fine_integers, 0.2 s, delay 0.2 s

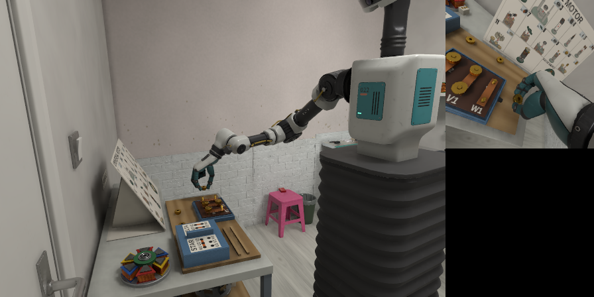R 422 -475 75, 1 0 -100, 97 -24 1, 18, tips 15 30 124, 24 62 125, 6 63 125, -9 41 58, -21 40 53. Base. Camera 832 555 493, -43 -88 -23, -90 44 -3
42228,-47487,7463,24656,19404,91,1754,1507,3004,12385,2371,6216,12469,631,6301,12516,-942,4056,5776,-2109,4004,5257,0,0,0

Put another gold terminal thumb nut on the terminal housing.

43541,-45020,9201,17233,26261,50,290,1534,3958,12145,2334,5771,12300,610,5804,12300,-1042,4156,5676,-2109,4104,5157,0,4,4
